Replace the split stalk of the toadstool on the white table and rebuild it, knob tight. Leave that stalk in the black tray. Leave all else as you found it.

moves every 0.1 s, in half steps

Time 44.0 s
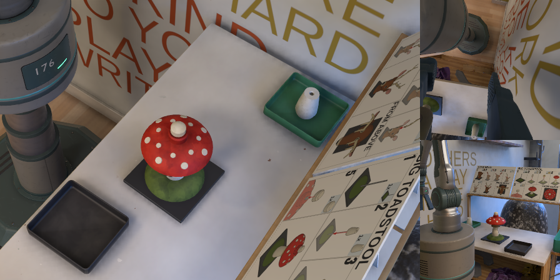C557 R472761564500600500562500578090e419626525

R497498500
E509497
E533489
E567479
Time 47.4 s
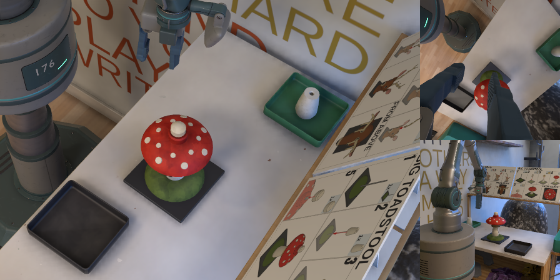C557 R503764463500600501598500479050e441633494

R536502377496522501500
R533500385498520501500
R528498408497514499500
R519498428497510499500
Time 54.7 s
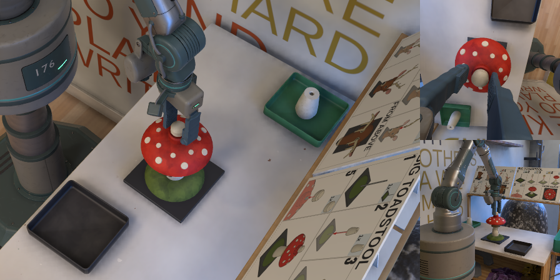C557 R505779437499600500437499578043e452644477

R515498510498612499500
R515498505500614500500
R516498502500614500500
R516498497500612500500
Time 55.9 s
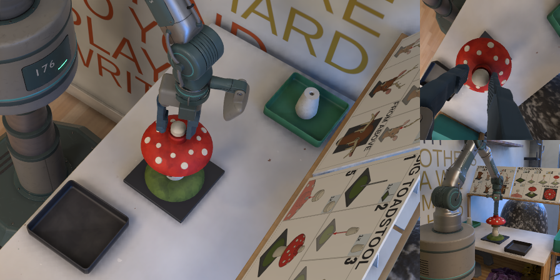C557 R512779432499600500597501474043e456648474

R490498486498614501500
R487498489500614500500
R484498490500612500500
R481496492497612500500
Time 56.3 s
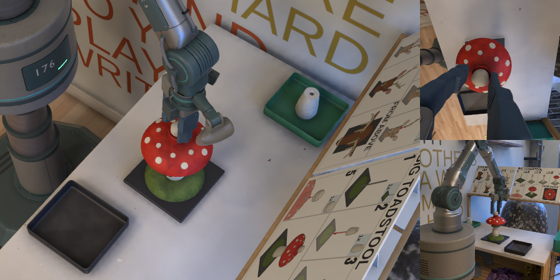C557 R510779429500600501545501411043e455648473

R479498497497612501500
R482498506500612500500
R486498511500606500477
R491498510498566500500
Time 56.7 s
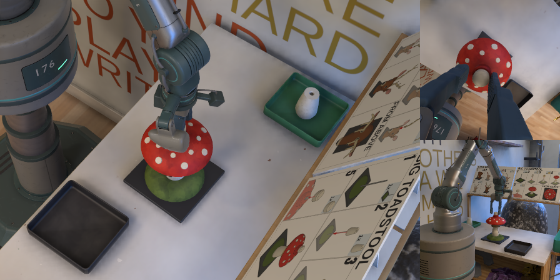C557 R506779430500600500466500406040e453647473

R496498506498524501500
hold
R498498501501492502500
R504498500501450502500
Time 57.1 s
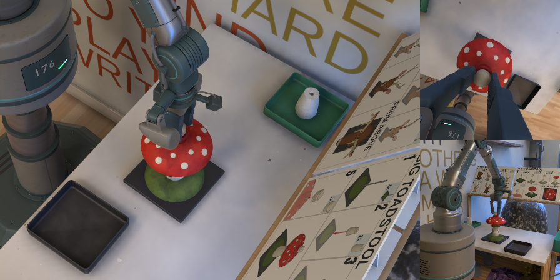C557 R506779430499600500457499410031e453647473

R511498499502404499500
R513498502502382499500
R513498505502380498500
R511498507502380498500
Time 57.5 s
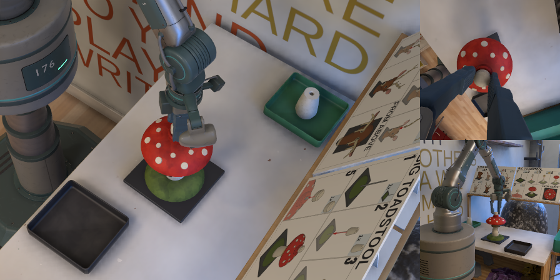C557 R509779430499600499534500406031e454648473

R509498510503380499500
R506498513503378499500
R504498516503378500500
R501498516503380501500
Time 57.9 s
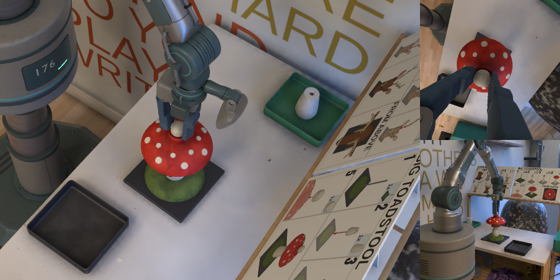C557 R511779432500600499595500468031e455648475

R497498516503380501500
R494498517502378500500
R490498515502378500500
R489498513502380501500
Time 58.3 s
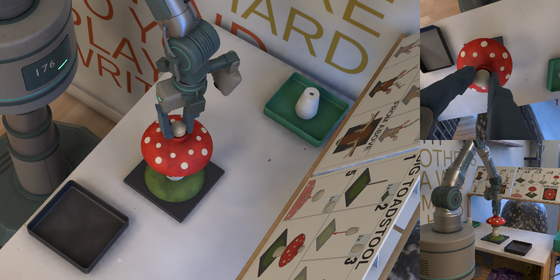C557 R511779436500600499584500554031e455647476

R486498510502380501500
R484498507501380501500
R483498503501378502500
R483498500500378500500
